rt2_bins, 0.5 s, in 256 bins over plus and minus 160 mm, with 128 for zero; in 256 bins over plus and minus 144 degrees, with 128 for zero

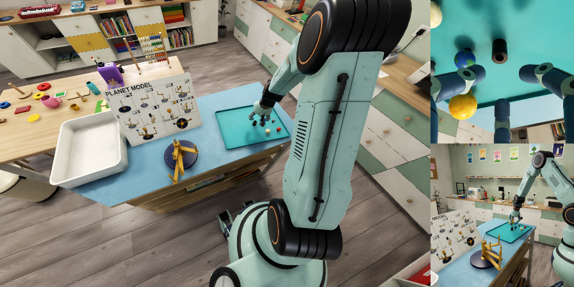R 466 -236 87, 29 -13 -95, 83 53 18, 40, tips 0 -28 146, 24 14 146, -24 14 146. Base. Camera 36 185 705, 48 -19 -86, -36 -93 0

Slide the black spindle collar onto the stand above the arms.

0 129 126 124 128 128 128 190 128 129 127 126 126 127 130 126 127 128 128 128
